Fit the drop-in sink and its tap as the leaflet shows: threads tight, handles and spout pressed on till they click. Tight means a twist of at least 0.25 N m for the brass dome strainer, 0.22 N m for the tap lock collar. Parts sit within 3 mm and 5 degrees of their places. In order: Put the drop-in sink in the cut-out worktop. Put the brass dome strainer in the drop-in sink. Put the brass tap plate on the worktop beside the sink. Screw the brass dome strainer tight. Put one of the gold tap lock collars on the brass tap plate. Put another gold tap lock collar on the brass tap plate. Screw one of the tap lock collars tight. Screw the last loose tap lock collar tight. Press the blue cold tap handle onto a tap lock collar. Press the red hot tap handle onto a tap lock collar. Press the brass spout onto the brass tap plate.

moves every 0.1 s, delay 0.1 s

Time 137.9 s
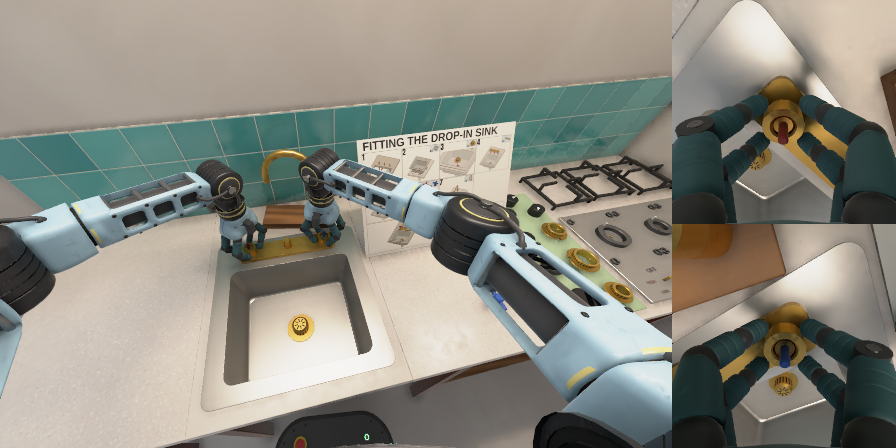C548 R492631355500600500596500472022t518481631i519520631m481519631r481480631e549568304 L443631344500600500549500587022t519519631i519481631m481481631r481518631e401560282 E495548

Rt500505500i500496500m500494500r500505500 Lt500495500i500504500m500505500r500494500
R501499499501504500500t500505500i500496500m500494500r500506500 L500499499500504500500t500495500i500504500r500494500
R501499499500522500500t500500499i500495500m500499500r500506500 L500499499500522500500t500501500i500502500m500499500r500499500
R501499498500543500500i500495500r500506500 L500500498500543500500t500494498i500509497m500509497r500490496
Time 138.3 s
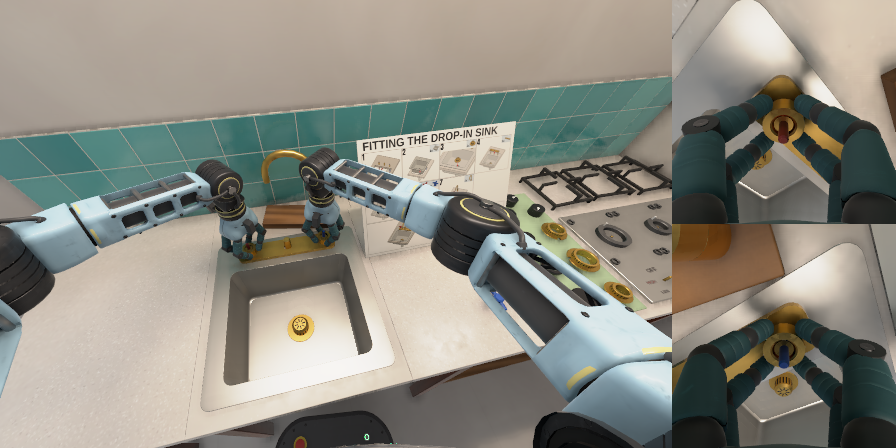C548 R492631355500600500594500467016t518484632i519516631m481516632r481484632e550568304 L443631344500600500554500584016t519515632i519483631m481483631r481515632e401560282 E495548

R501499498500560500500t500505498i500495498m500492497r500505498 L500500498500559500500t500488495i500517493m500518492r500482491
R501500498500567500500t500512496i500488495m500481492r500513494 L500500499500567500500t500484493i500523489m500524489r500475487
R501500499500570500500t500518493i500480490m500473487r500521489 L501499499500569500500
R501499498500571500500t500517493i500478489m500473487r500523488 L500499499500570500500r500476488
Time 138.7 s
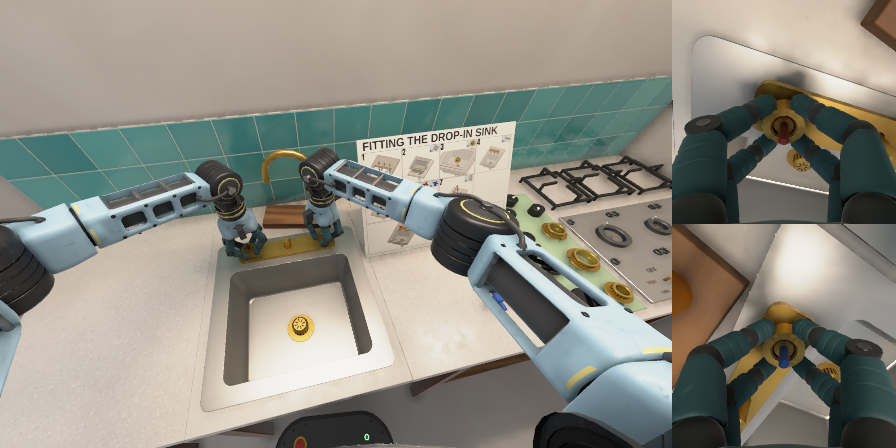C548 R492631355500600500552500415011t519486630i519514631m481514631r481487631e550569304 L443631344500600500595500532010t519512630i519486630m481487630r481513631e401560282 E495548

R501499499500571500500 L500499499500570500500m500520490
R501499499500571500500 L500499499500571500500e502497502
R501498499500571500500 L501499499500571500500
R501498499500571500500 L501499499500571500500
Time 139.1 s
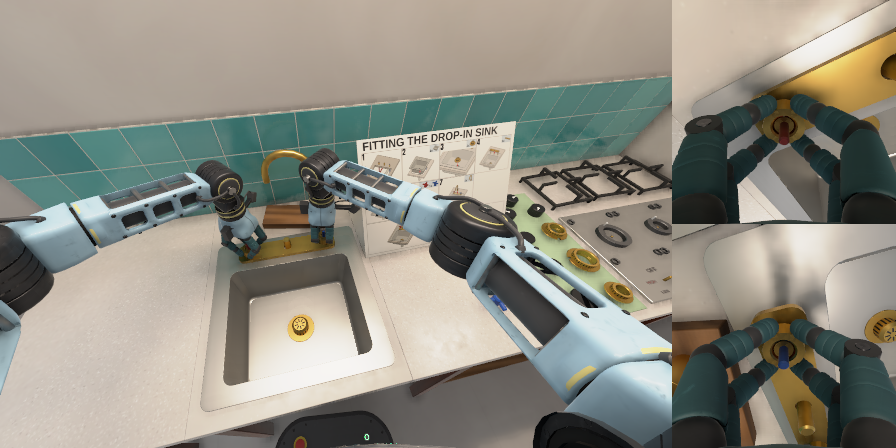C548 R492631355500600500487500401008t520488630i519513630m481512631r481488630e549570304 L443631344500600500594500466010t520512630i519487630m481487630r481513631e401559282 E495548

R501498499500571500500 L501499499500571500500
R501499499500571500500 L500499499500571500500
R501499498500571500500 L500499499500570500500
R501498498500571500500 L500499499500570500500
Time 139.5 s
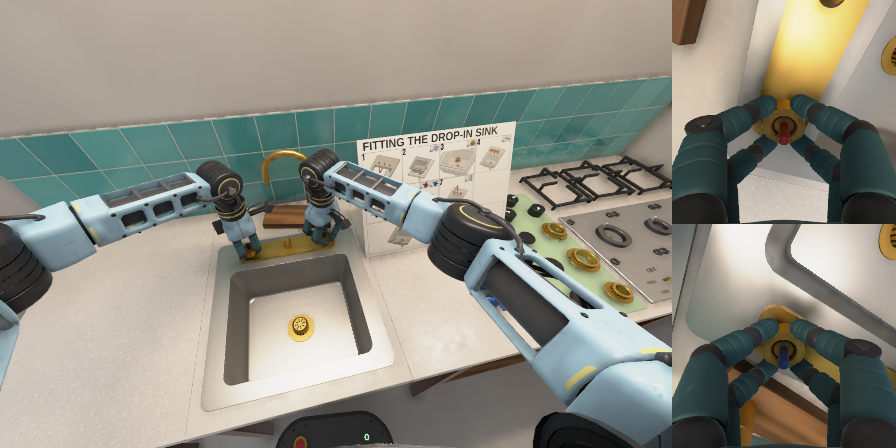C548 R492631355500600500415500447008t520489630i519513630m481512631r481488630e549571303 L443631344500600500534500406010t520512630i519487630m481487630r481513631e401559282 E495548

R501498498500571500500 L501499499500570500500
R501498498500567500500e495507497 L501498499500567500500
R501498498500549500500 L501498499500549500500
R501498498500528500500 L501498499500529500500
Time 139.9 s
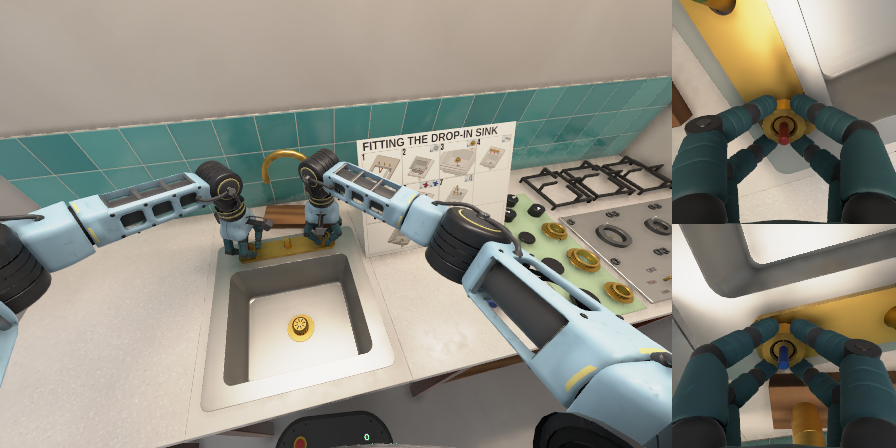C548 R492631355500600500401500516008t520489630i519513630m481512631r481488630e549573303 L443631344500600500464500407010t520512630i519487630m481487630r481513631e401558282 E495548

R501498498500512501500
hold
hold
hold
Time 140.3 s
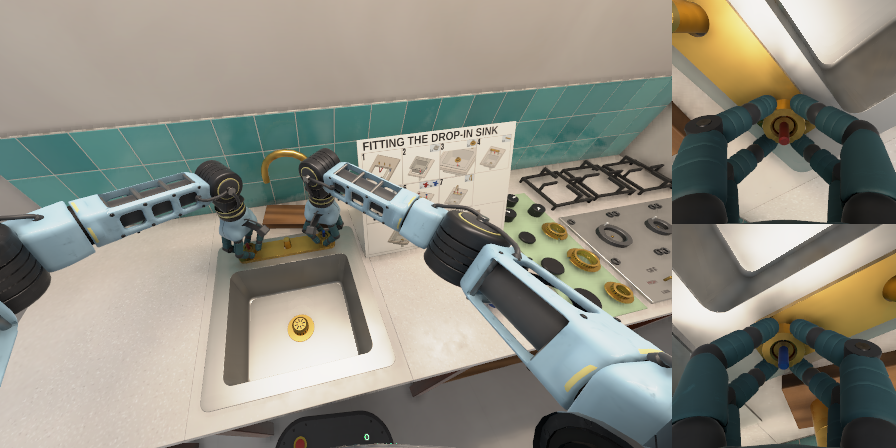C548 R492631355500600500403500526008t520489630i519512630m481512631r481488630e549573302 L443631344500600500454500411010t520512630i519487630m481487630r481513631e401558282 E495548

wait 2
R501498498500499500500m500477488 L501499499500499500500t499491496i501516493m501515493r501482491
Rt499508497i500487494m500484492r500514493 Lt500497499i500506498m500505498r500494498
Rt499497500i500500499m500499498r500501499 Lt500501500i500499500m500499500r500501500
R501498498500497500500t499489501i500509501m500510500r500491500 L500499498500497500500t500503500i500497500m500497500r500503500
R501498498500479500500t499488501i500511501m500511500r500489501 L500499498500479500500t500504500i500495500m500495500r500504500e502497502
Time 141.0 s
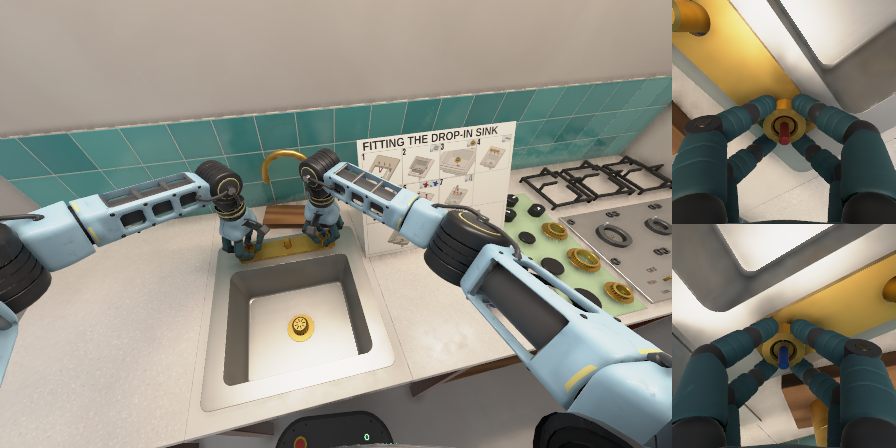C548 R492631355500600500403500525011t520487630i519514630m481514631r481486631e549573302 L443631344500600500455500411013t520514630i519485630m481486630r481515631e401558282 E495548

R501499498500458500500t499489501i500511501m500511500r500489500 L500499498500458500500t499508500i500491500m500491500r500508499
R502500499500441500500t499495500i500506500m500506500 L501499499500441500500t499508500i500491500m500491500r500508499
R502500499500433500500t499500500i500502500m500502500r500498500 L501499499500434500500t499505501m500494501r500505500
R501499499500431500500m500499500r500501500 L501499499500431500500i500498501m500498501
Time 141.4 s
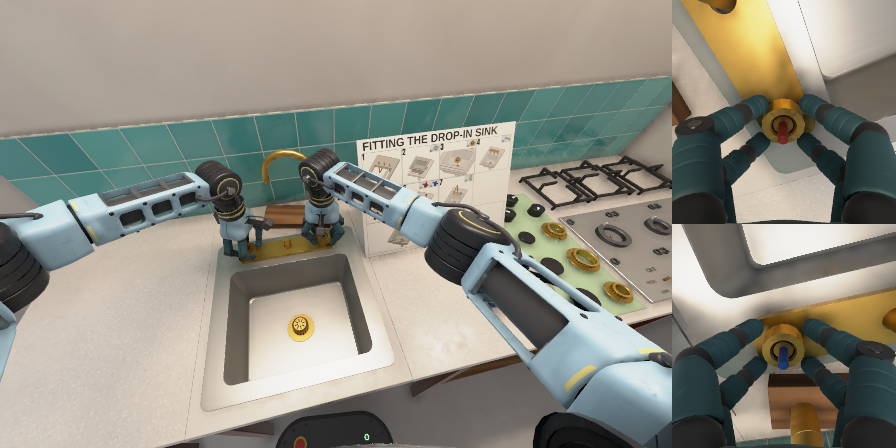C548 R492631355500600500400500491032t519475631i519524631m481524631r481476631e549573303 L443631344500600500488500401027t519521630i519478631m481479630r481521631e401558282 E495548

R501499499500430500500i500499500 L501499499500430500500
R501499499500430500500 L501499499500430500500i500502500m500501500
R501499499501429500500 L501499499500430500500
R501499499501429500500 L501499498500430500500i500501500
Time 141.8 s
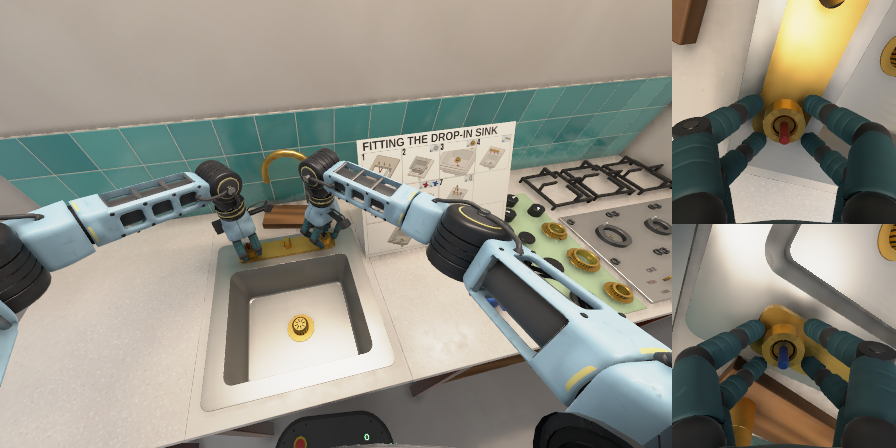C548 R492631355500600500442500419030t518477631i519523631m481523631r481477631e549570304 L443631344500600500567500426031t519523631i519476631m481476631r481523631e401559282 E495548

R501499498500429500500 L501499498500429500500
R502499498500429500500 L501499499500429501500
R501499499500429500500 L500499499500430501500
R501499499500429500500 L501499499500430500500e503499503
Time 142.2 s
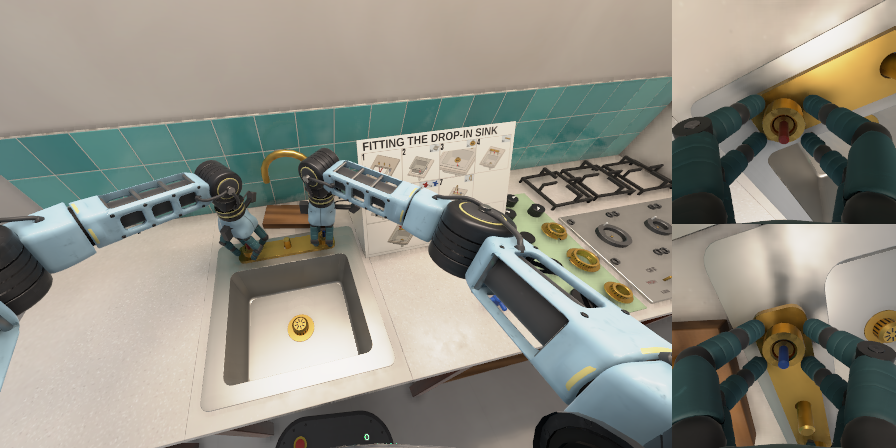C548 R492631355500600500506500400030t518477631i519523631m481523631r481477631e549569304 L443631344500600500599499484030t519523631i519477631m481477631r481523631e401559282 E495548

R501499499500429500500 L501499499501430500500
R501499498500429500500 L501499499501429500500
R502499498501433501500 L501499499500433500500
R502499499500451501500 L501499499500451500500
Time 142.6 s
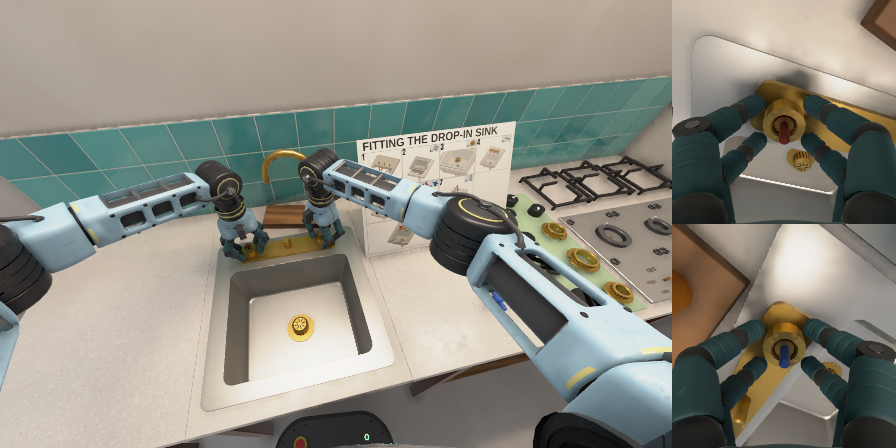C548 R492631355500600500581499441030t518477631i519523631m481523631r481477631e549568305 L443631344500600500576500565030t519523631i519477631m481477631r481523631e401559282 E495548

L501499499500472500500
hold
hold
R500499498501499500500
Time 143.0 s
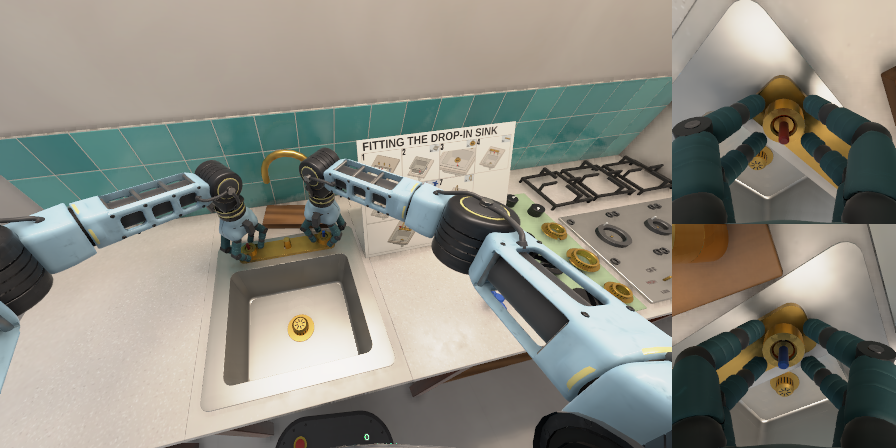C548 R492631355500600500596500470030t518477631i519523631m481523631r481477631e549567305 L443631344500600500551500586030t519523631i519477631m481477631r481523631e401559282 E495548

hold
hold
R501500499500500500500
hold
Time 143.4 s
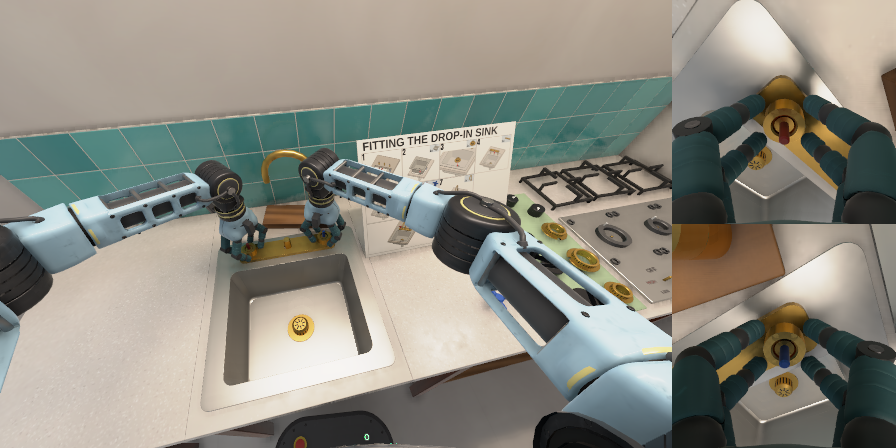C548 R492631355500600500596500471030t518477631i519523631m481523631r481477631e550567305 L443631344500600500550500587030t519523631i519477631m481477631r481523631e401559282 E495548

hold
hold
R502499498t500505500i500495500m500495500r500504500 Lt500494500i500505500m500505500r500495500
R502499498500499500500 L501500499500499500500
Rm500495500r500504500 Lt500494500i500505500r500495500
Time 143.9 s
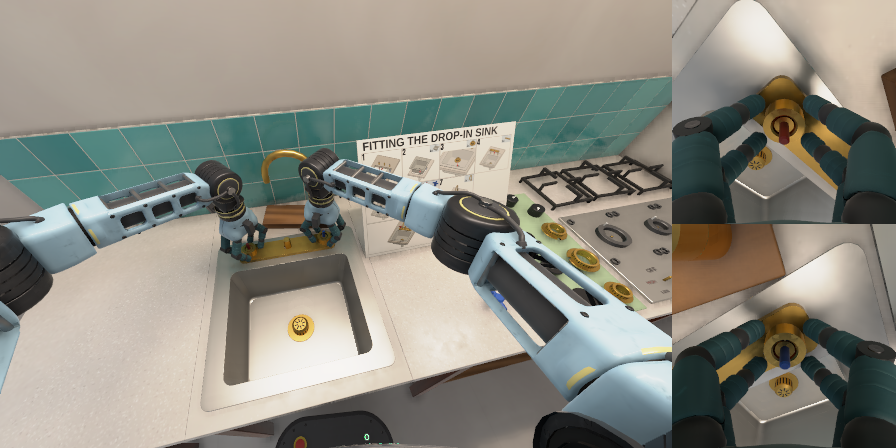C548 R492631355500600500596500471026t518479631i519521631m481521631r481478631e550567305 L443631344500600500550500587026t519520631i519479631m481478631r481522631e401559282 E495548

R501499499500500500500t500505500i500495500m500495500r500504500 L500500499500500500500t500494500i500505500m500505500r500495500
Ri500495500m500495500r500504500 L500499499t500494500i500505500m500505500r500495500
R501499499500504500500t501500500i500495500m500495500r500504500 L500499499500504500500t500494500i500505500m500505500r500495500
R501499498500522500500i500495500m500500499r500504500 L501499499500522500500t500500499i500505500m500499500r500500501
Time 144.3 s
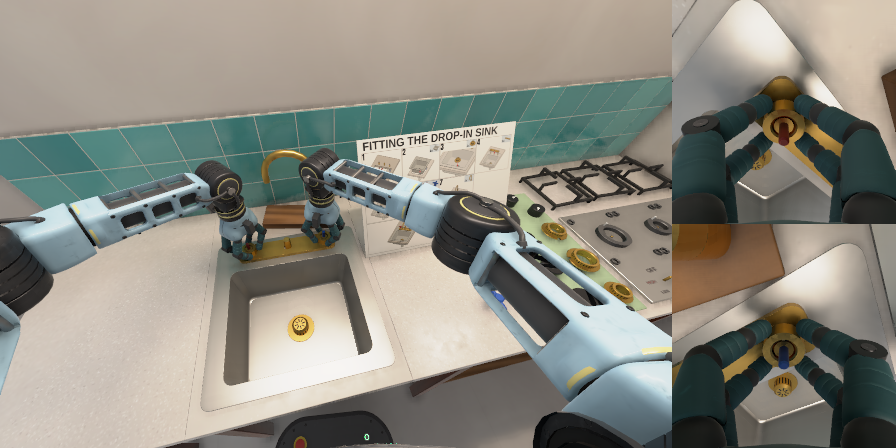C548 R492631355500600500596500472018t518483631i519517631m481517631r481482631e549567305 L443631344500600500550500587015t519515632i519483631m481483631r481517631e401559282 E495548

R501499498500543500500i500501500m500501500r500502500 L501499499500543501500t500495498i500506498m500506498r500494498
R501499498500559500500t500507498i500492497m500490497r500508497 L501499498500559501500t500490495i500515493m500515494r500485493
R501499499500567500500t500513495i500483492m500481492r500517492 L501499499500567500500t500484493i500522489m500522490r500477489
R501499498500570500500t500517493i500476488m500475488r500523489 L501499498500569500500t500484493i500523488m500523489r500476488
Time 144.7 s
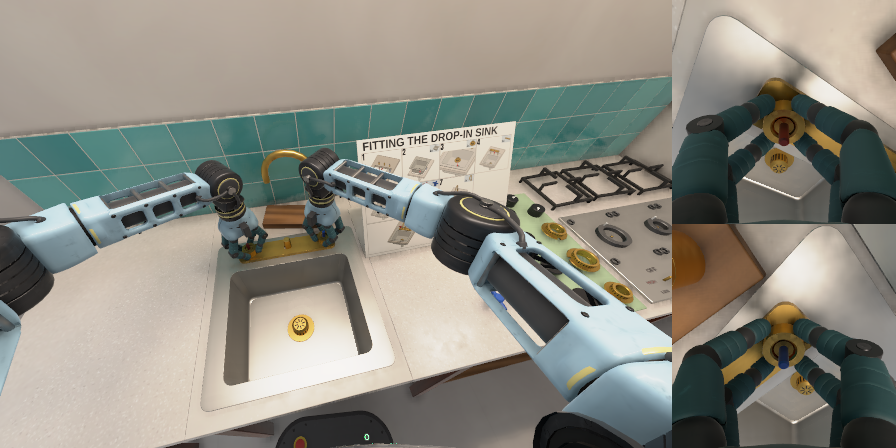C548 R492631355500600500580500440016t519483631i519515631m481516631r481484631e550568304 L443631344500600500577500564011t519513631i519486631m481485631r481516631e401559282 E495548

R501499498500571500500r500522489e497507497 L501498498500570500500r500476488
R501498499500571500500t499512495i500478489m500478489r500522489 L500498499501570500500
R501498499500571500500 L501498499500571500500r500478489
R501498499500571500500t499511496 L501498499500571500500t498488494
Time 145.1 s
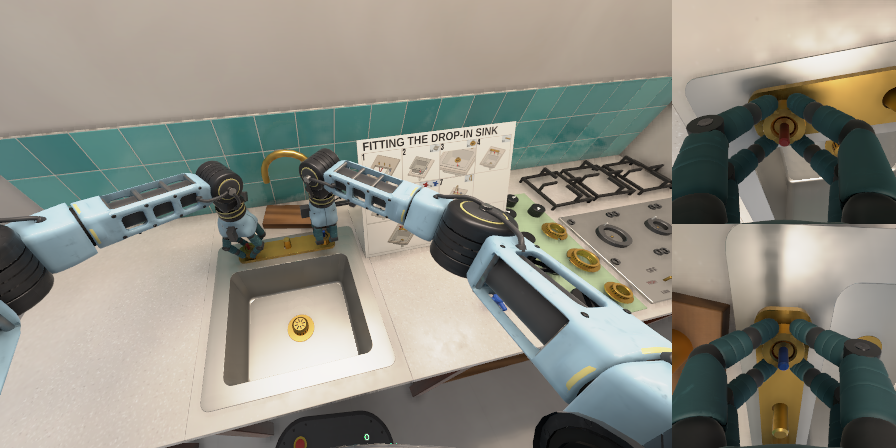C548 R492631355500600499516499401008t520488629i519512630m481512630r481486630e550569304 L443631344500600500600500493006t520510630i519487630m481488630r481513630e401559282 E495548

R501498499500571500500 L501498499500571500500
R501498499500571500500 L501498499500571500500
R501498499500571500500 L501498499500570500500
R501498499500571500500 L501498499500570500500e503496503
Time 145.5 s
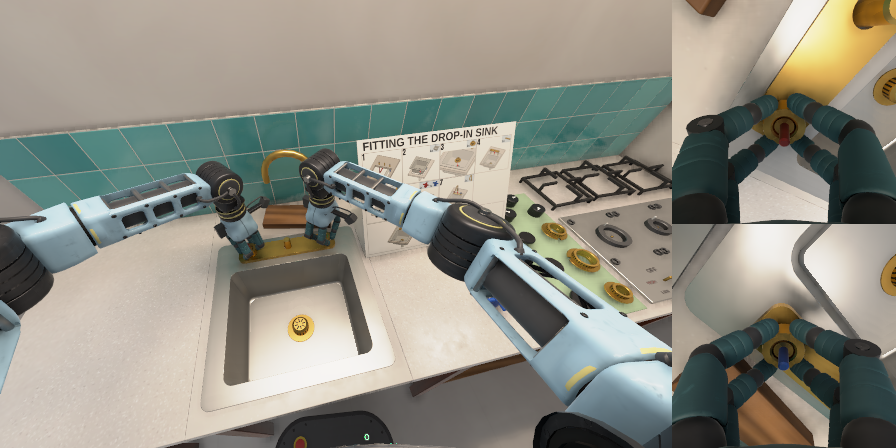C548 R492631355500600500442500419007t520488629i519512630m481512630r481487630e549571303 L443631344500600500566500425006t520510630i519487630m481488630r481513630e401559282 E495548

R501498499500571500500 L501498499500570500500
R501498499500571500500 L500498499500571500500
R502498499500567500500 L500498499500567500500
R502498499500549500500 L500498499500549500500
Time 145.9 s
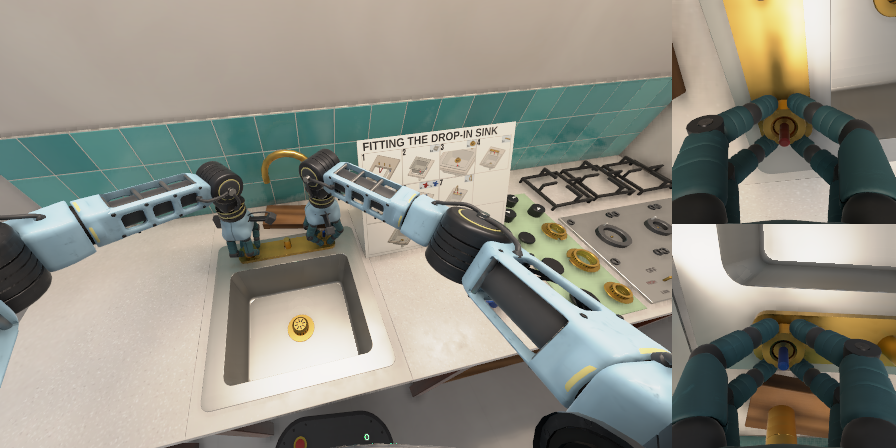C548 R492631355500600500400500492008t520488629i519512630m481512630r481487630e548572303 L443631344500600500486500401006t520510630i519487630m481488630r481513630e401558282 E495548

R502498498500528500500 L500498499500528500500
hold
hold
Lt497488494i501522489m501519490r501479489
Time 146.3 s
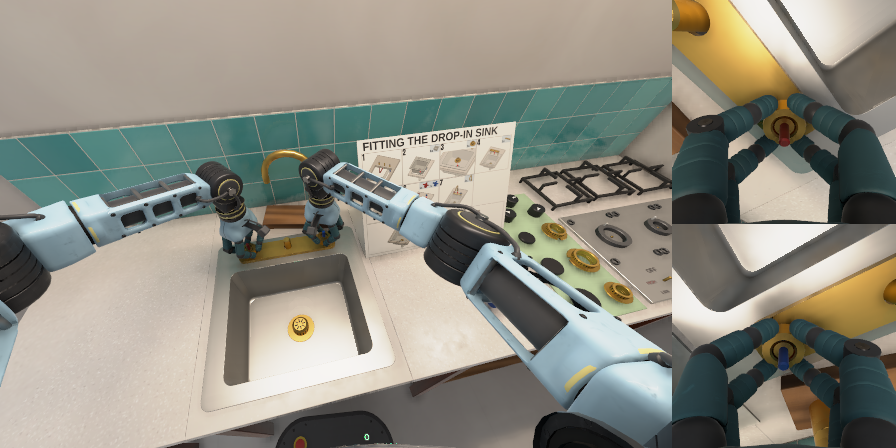C548 R492631355500600500403500526007t520489629i519512630m481512630r481487630e549573303 L443632344500600500454500411006t520510630i519487630m481488630r481513630e401558282 E495548

Li501522489m501519490r501479489
Rt499505498i500489496m500489496r500511496 Lt499494497i501511495m501510495r501489495
Rt500499500i500499500m500499500r500499500 Lt501500500i500499500m500501500r500500501
Rt500498500i500502500m500502500r500498500 Lt500502500i500498500m500498500r500502500
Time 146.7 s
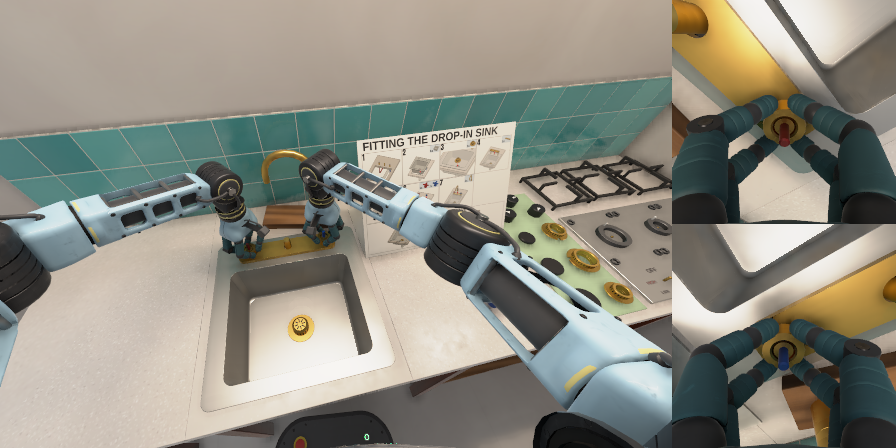C548 R492631355500600500403500526009t520488630i519513631m481514631r481486630e549573303 L443631344500600500454500411008t521511630i519487630m481487630r481514630e401558282 E495548

Rt500496500i500504500m500504500r500496500 Lt500504500i500496500m500496500r500504500
R501499499500488500500t499492500i500508499m500507499r500493500 L501499498500488500500t499510500i500491500m500491500r500509500
R501499499500468500500t499490501i500509500m500508500r500491501 L501499498500468500500t498512500i500490500m500489500r500511500
R500499499501448500500i500509500m500508500r500493501 L501499498500448500500t498512500i500491500m500490500r500510500
R501499498501436500500t500497501i500504500m500504500r500497500 L500499499500436500500t499504500i500497500m500496500r500503500
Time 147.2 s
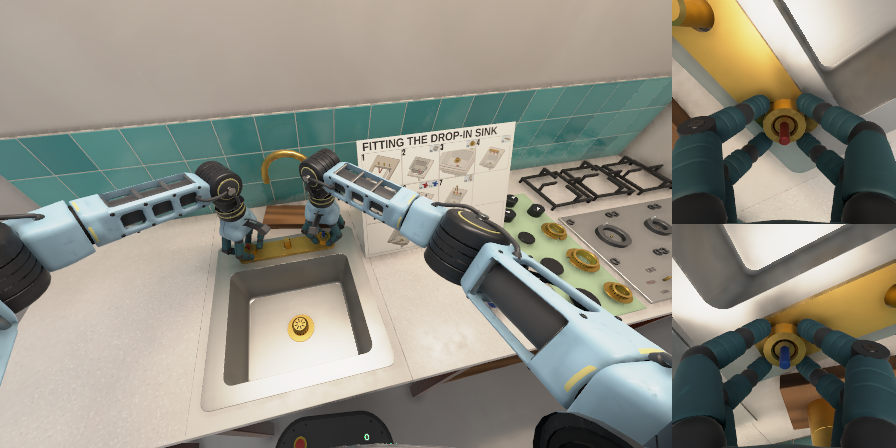C548 R492631355500600500400500508026t519479630i519521631m481521630r481478631e548572303 L443631344500600500470500405028t520522630i519478631m481478630r481523631e401558282 E495548

R501500498500431500500i500501500m500501500 L501499499500431500500r500499500
R501500498500430500500i500499500 L501500499500430500500t500498501i500502501m500502501
R501500499500429500500 L501500499500430500500
R501499499500429500500 L500499499500430500500i500501500e502499502
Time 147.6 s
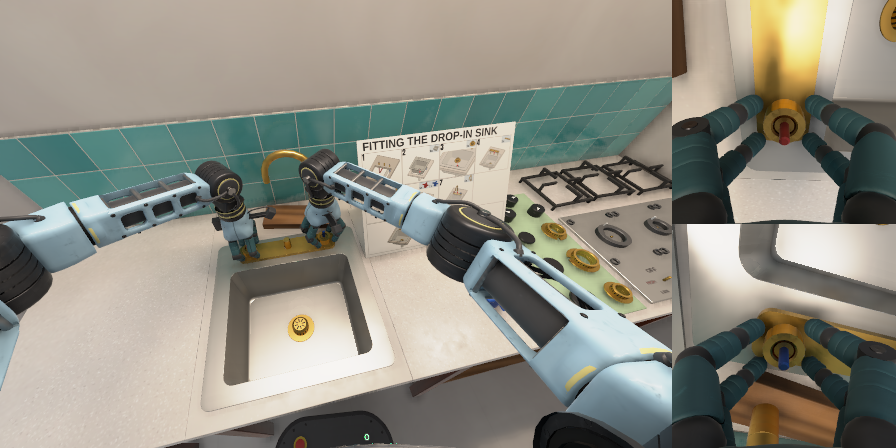C548 R492631355500600500416500446031t519477631i519524631m481523631r481477631e549571303 L443631344500600500534500406032t519524630i519476631m481476631r481524631e401559282 E495548

R502499499500429500500 L500499499500430500500
R502499498500429500500 L501498499500430500500
R502499499500429500500 L501499498500429500500
R501499499500429500500 L501499498500429500500
